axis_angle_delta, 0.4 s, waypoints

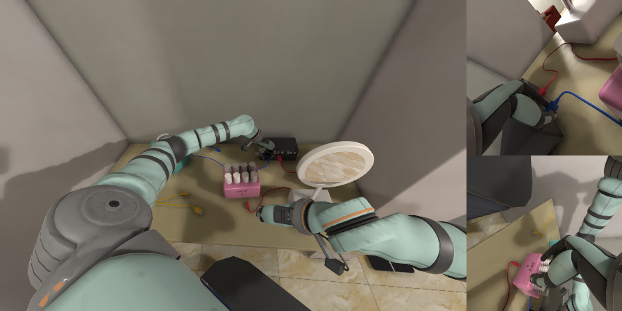R 299 85 974, 44 23 -87, -46 89 0, 18, tips 12 18 105, 13 60 105, 5 37 63. L 584 225 847, 5 -1 -100, -49 87 -3, 4, tips 18 -28 104, 14 -53 106, 6 -38 53. Base. Head 35 42. Camera 116 48 1386, 53 43 -73, 57 -82 -6

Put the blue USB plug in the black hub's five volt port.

right position: 0.1 0.1 0.0; rotation: -0.91 0.42 0.06 0.1; thumb: 0.0 0.0 0.0; index: 0.0 0.0 0.0; middle: 0.0 0.0 0.0
left position: 0.2 0.3 -0.1; rotation: 0.59 -0.37 0.72 0.3; gripper: 0.0; thumb: -0.5 -1.9 -0.7; index: 0.2 2.2 -0.9; middle: 0.0 0.0 0.0
base: 0.0 0.0 0.0
head: -0.1 0.1
